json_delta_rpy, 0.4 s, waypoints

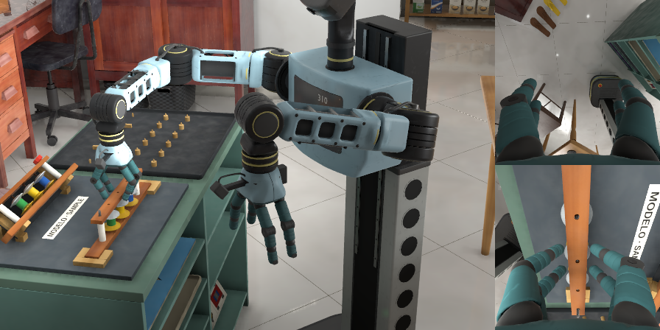R 552 -226 97, 0 0 -100, 74 -68 0, 36, tips 19 -26 130, 19 26 131, -19 26 131, -19 -26 131. L 519 403 276, 0 0 -100, 0 -100 0, 112, tips 19 66 131, 19 -66 131, -19 -66 131, -19 66 131. Base. Camera 1094 1363 947, -45 -78 -43, -86 51 -2

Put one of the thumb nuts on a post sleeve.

{"right": {"position": {"x": 0.3, "y": -0.3, "z": 5.7}, "grip": 0.34, "thumb": {"thumb_x": 0.0, "thumb_y": -0.8, "thumb_z": 0.0}, "index": {"index_x": 0.0, "index_y": 1.2, "index_z": 0.0}, "middle": {"middle_x": 0.0, "middle_y": 1.2, "middle_z": -0.1}, "ring": {"ring_x": 0.0, "ring_y": -1.2, "ring_z": 0.0}}}
